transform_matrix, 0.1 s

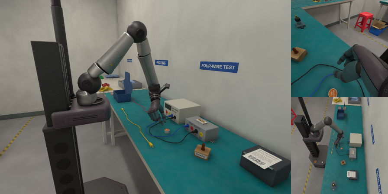R 422 -147 97, 31 -46 -83, -83 -55 0, 9, tips 15 30 124, 15 64 126, 6 44 74, -10 40 66, -22 39 59. Base. Camera 46 -779 444, 38 89 -27, 92 -39 1
matrix: 0.457 -0.834 0.310 0.422 -0.692 -0.552 -0.465 -0.147 0.558 -0.003 -0.830 0.097; gripper: 0.009; thumb: 0.015 0.030 0.124; index: 0.015 0.064 0.126; middle: 0.006 0.044 0.074; ring: -0.010 0.040 0.066; little: -0.022 0.039 0.059
base: 0.000 0.000 0.000

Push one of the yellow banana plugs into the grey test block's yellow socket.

matrix: 0.220 -0.965 0.144 0.369 -0.803 -0.263 -0.535 -0.155 0.554 0.002 -0.833 0.089; little: -0.021 0.039 0.060
